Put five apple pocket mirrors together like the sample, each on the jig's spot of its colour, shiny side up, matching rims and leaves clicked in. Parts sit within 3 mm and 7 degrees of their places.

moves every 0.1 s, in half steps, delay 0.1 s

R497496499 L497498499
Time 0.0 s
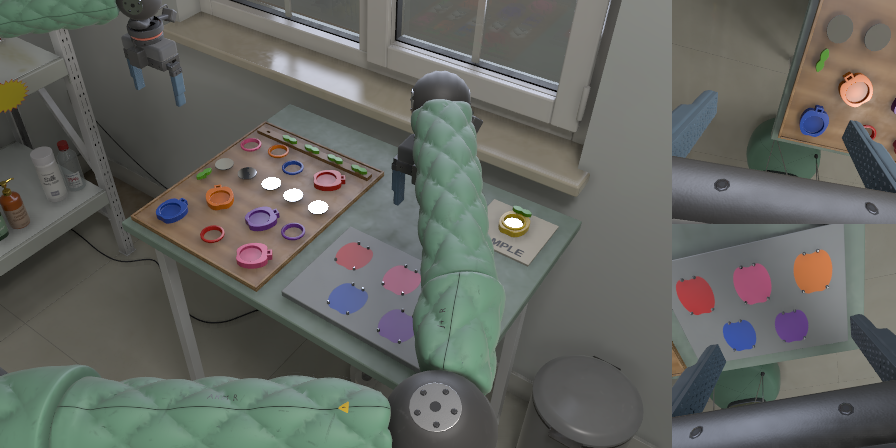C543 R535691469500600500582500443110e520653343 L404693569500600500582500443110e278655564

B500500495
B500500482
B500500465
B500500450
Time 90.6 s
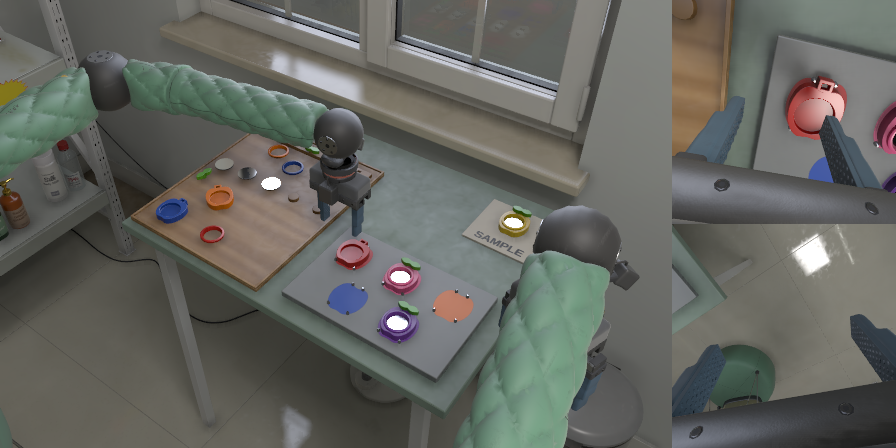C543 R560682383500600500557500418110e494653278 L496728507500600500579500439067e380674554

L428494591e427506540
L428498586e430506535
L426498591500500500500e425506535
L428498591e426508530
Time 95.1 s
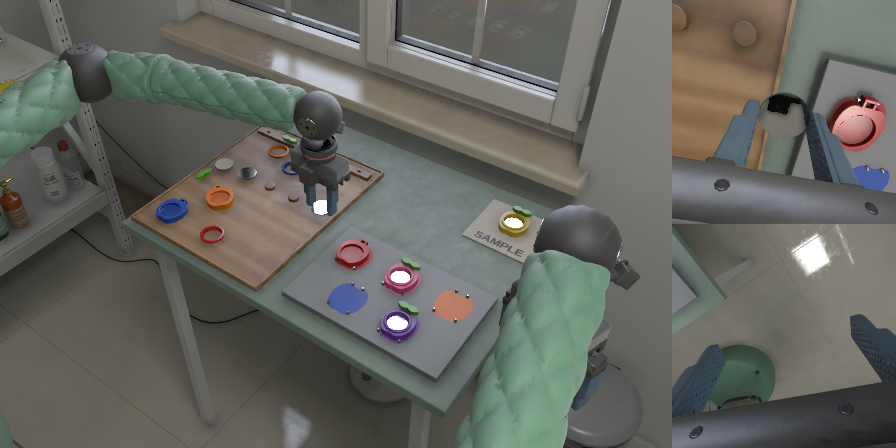C543 R561682383500600500557500418110e494653278 L490727514499600500579501439042e371673559

L552516425
L542526439
L527530461
L511526483
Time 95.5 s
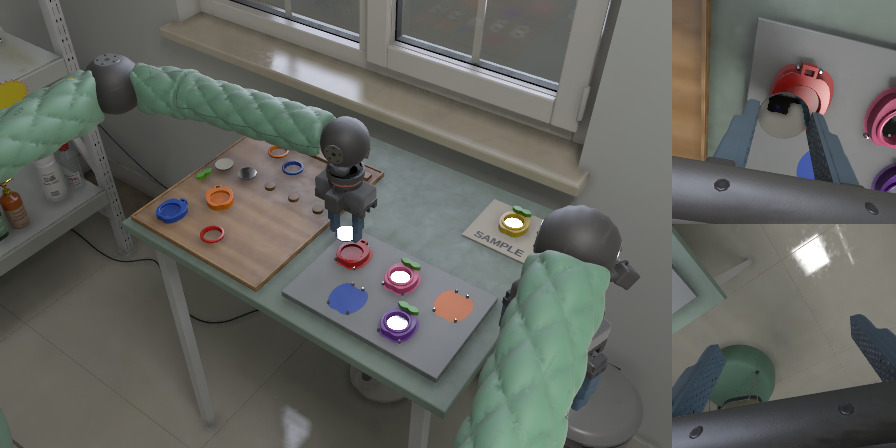C543 R561682383500600500557500418110e494653278 L501731498499600500579501439042e385675551

L501514497
hold
hold
L497498499
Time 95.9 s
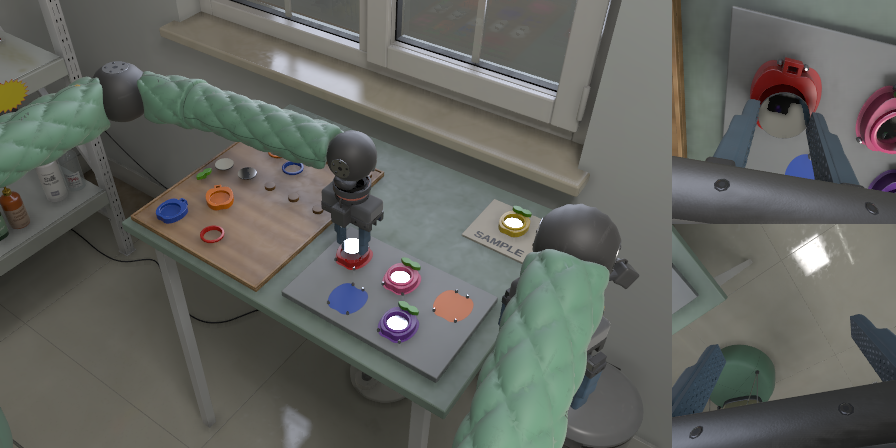C543 R560682383500600500557500418110e494653278 L503735496500600500579500439042e387677549

hold
L496504501
L494512502
L494514502
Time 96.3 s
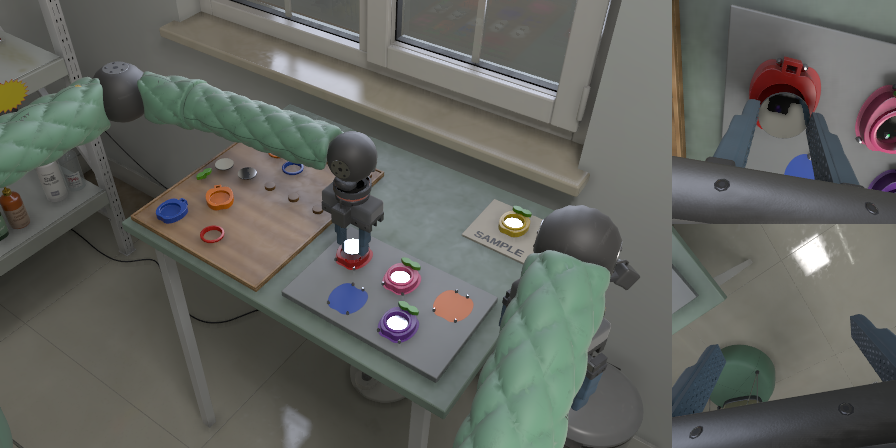C543 R561682383500600500557500418110e494653278 L503736496500600500579500439042e388677549

L496512501
L498506501
hold
hold
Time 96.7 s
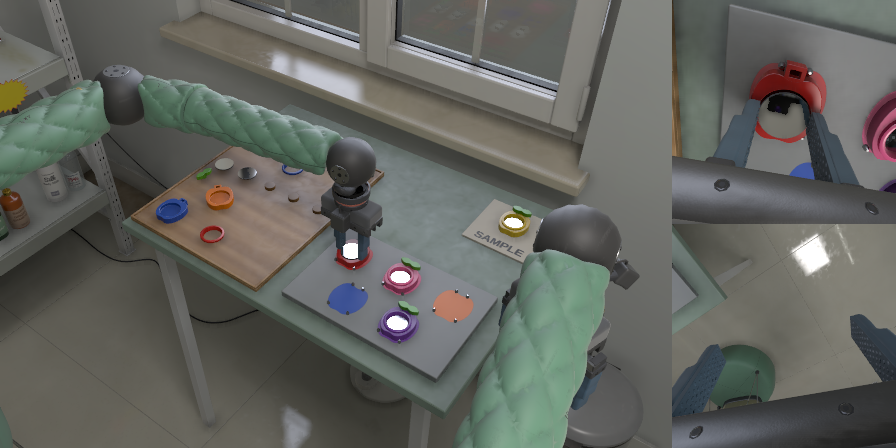C543 R560682383500600500557500418110e494653278 L503739496500600500579500439042e387679549

hold
hold
hold
L496496501
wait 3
L498496501500500500523
hold
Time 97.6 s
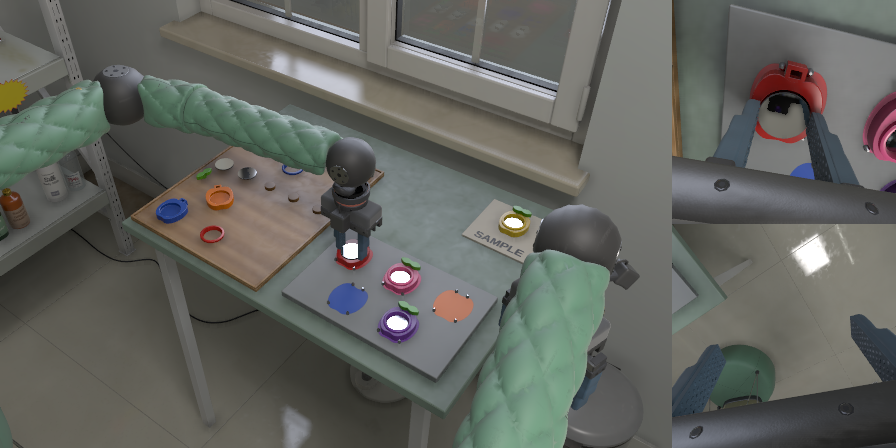C543 R560682383500600500557500418110e494653278 L502739496500600500579500439042e387679549

hold
hold
L492482501
L482456504e499482503
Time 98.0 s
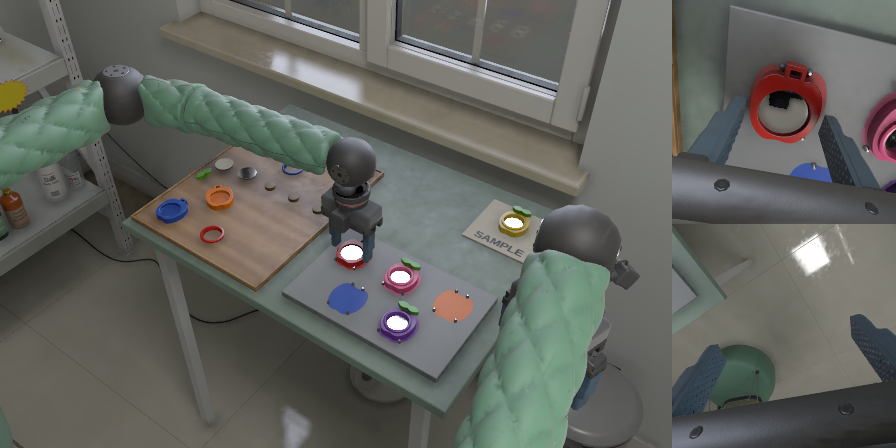C543 R560682383500600500557500418110e494653278 L502739496500600500579500439065e387679549

Re506502513 L460442512e478474516
L426446519e450482534
L401460526e429488546
L388486531e419504547
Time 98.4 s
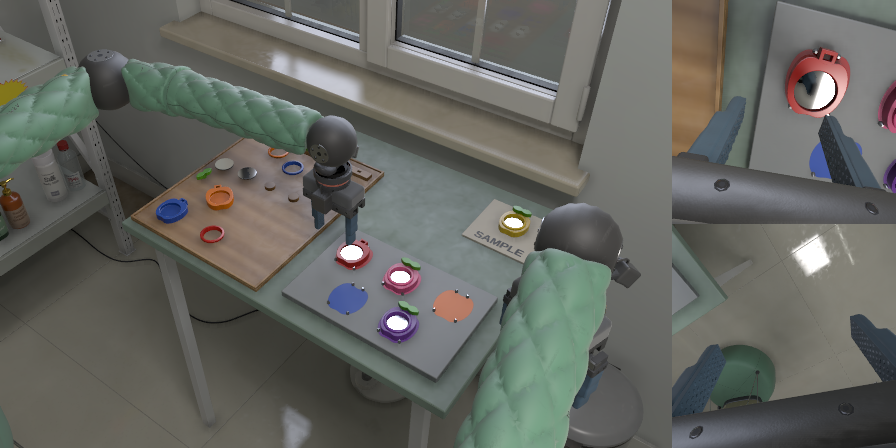C543 R560682383500600500557500418110e494653278 L492728499500600500579500439065e380673554

L390494530e416506546
L388500531e413510541
L389500528e412508539
L385500529e404508535
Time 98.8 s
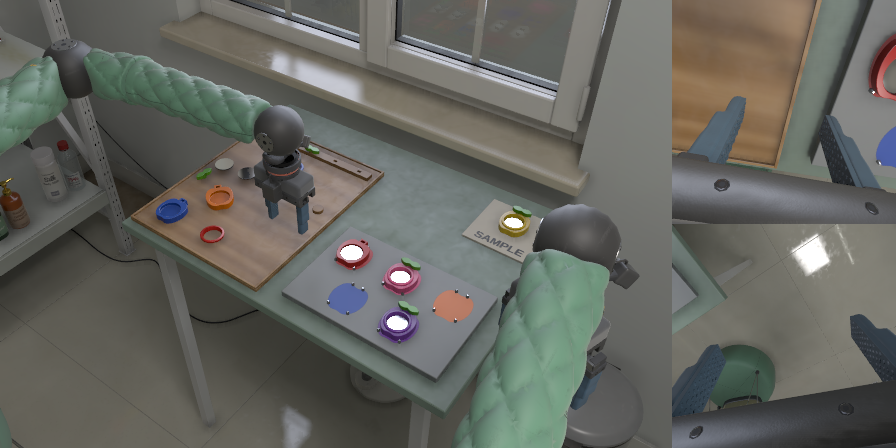C543 R561682383500600500557500418110e494653278 L469727505500600500579500439065e360673565

L387498529e405508531
L388498531e404506527
L393504529e402506523
L400514529
